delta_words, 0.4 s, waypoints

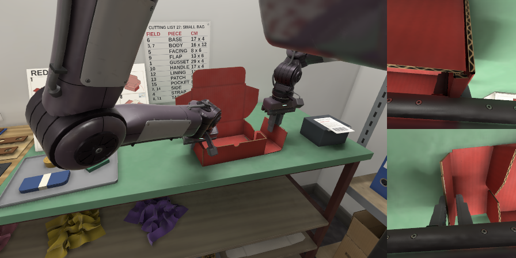R 303 376 695, -2 100 7, -96 0 -29, 15. L 2 413 633, -16 83 53, -96 0 -29, 9. Base. Camera 434, 0 48 88, 100 0 0

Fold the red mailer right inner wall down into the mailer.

R left 2 up 1 tipaway 0 close 15 L down 11 near 2 tipaway 1 tipleft 1 close 2 B500500500
